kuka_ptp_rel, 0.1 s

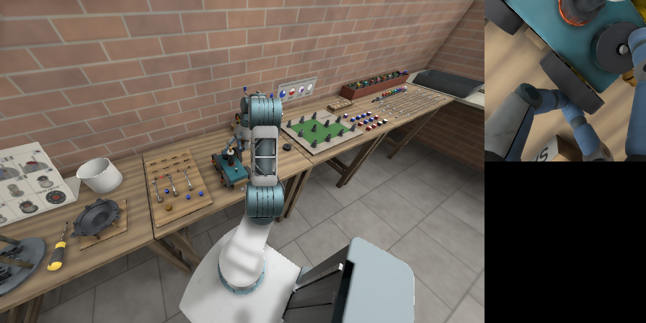R joints 79 -25 31 88 -23 64 -6, 394 -448 943, 10 16 -98, 89 -45 1, 0, tips 0 -6 156, 98 0 155, 0 6 157, -98 0 156. Torso joints 586. Base. Head -54 46. Camera -15 100 1559, 40 -56 -72, -81 -59 0

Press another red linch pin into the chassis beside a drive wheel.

PTP_REL {A1 -0.30, A2 0.60, A3 -0.99, A4 -0.49, A5 -1.14, A6 1.32, A7 0.97}
SET_thumb({thumb_x 0.0, thumb_y -33.0, thumb_z 13.0})
SET_index({index_x 10.2, index_y 0.0, index_z -6.8})
SET_middle({middle_x 0.0, middle_y 37.0, middle_z 22.0})
SET_ring({ring_x -9.2, ring_y 0.0, ring_z -5.6})
